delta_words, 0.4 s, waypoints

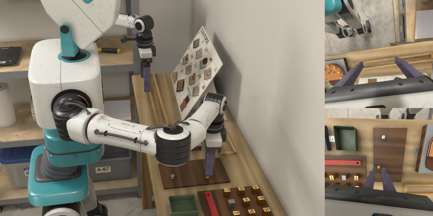R 160 904 1068, 0 100 0, -2 0 100, 22. L -70 829 1547, 0 100 0, -15 0 99, 120. Base. Camera 957, 0 53 85, 100 0 0

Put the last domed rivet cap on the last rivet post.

R right 1 down 32 tipaway 0 B500500500
